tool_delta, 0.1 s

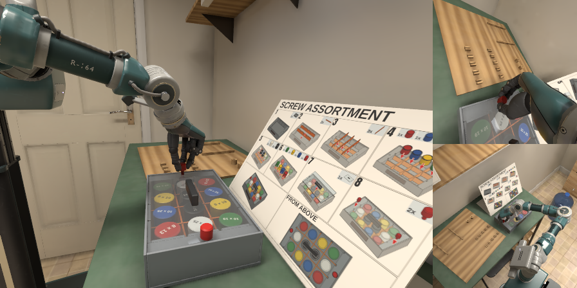R -86 190 521, -2 100 0, 44 0 90, 12, tips 16 32 124, 24 58 126, 6 59 125, -10 43 55, -22 42 51. Base. Camera 1162, 1 25 97, 100 -3 0

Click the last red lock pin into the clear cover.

R499500505500500500488t502518494i498490496m500492497r500499501l501499501 B500500500
